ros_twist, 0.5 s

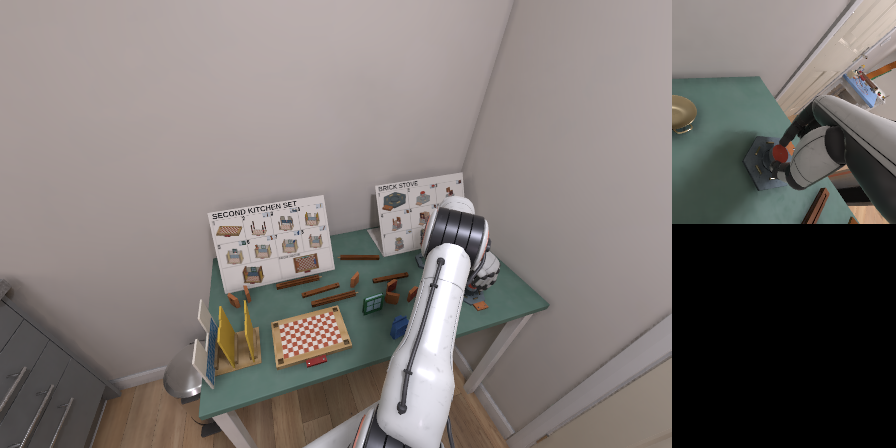R 353 -606 52, -3 -1 -100, -94 -35 3, 17, tips 21 40 176, 22 93 178, 10 64 89, -14 61 79, -31 59 72. Base. Camera 19 114 797, 71 -36 -61, -45 -89 0

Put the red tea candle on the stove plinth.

twist: {linear: {x: 0.003, y: 0.002, z: -0.017}, angular: {x: 0.00, y: 0.00, z: -0.02}}
gripper: {position: 0.002}
thumb: {thumb_x: 0.000, thumb_y: 0.000, thumb_z: 0.000}
index: {index_x: 0.000, index_y: 0.000, index_z: 0.000}
middle: {middle_x: 0.000, middle_y: 0.000, middle_z: 0.000}
ring: {ring_x: 0.000, ring_y: 0.000, ring_z: 0.000}
little: {little_x: 0.000, little_y: 0.000, little_z: 0.000}
cmd_vel: {linear: {x: 0.000, y: 0.000}, angular: {z: 0.000}}
